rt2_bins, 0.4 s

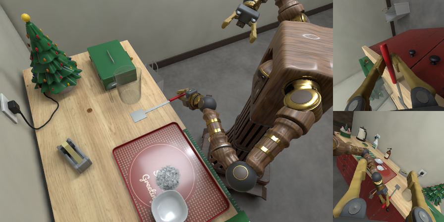R 310 58 345, 14 99 -7, 97 -13 22, 100. L 476 137 6, 61 -55 -57, -42 39 -82, 11. Camera 384 784 801, 14 -55 -82, -96 -29 4

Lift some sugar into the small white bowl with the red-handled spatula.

0 128 128 128 128 128 128 0 129 131 129 128 128 128 200
